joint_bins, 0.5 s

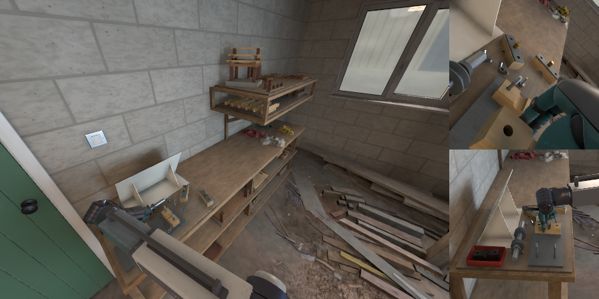R joints -23 87 162 -36 -96 101, 671 140 950, -2 -1 -100, 17 -99 1, 39, tips 15 16 122, 24 70 123, 7 70 123, -8 28 65, -17 31 57. Torso joints 683. Base. Camera 24 116 1684, 66 -53 -53, -62 -78 0

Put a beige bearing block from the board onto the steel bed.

107 127 150 133 115 145 65 128 128 128 128 128 128 128 128 128 128 128 128 128 128 128 128 128 128 128
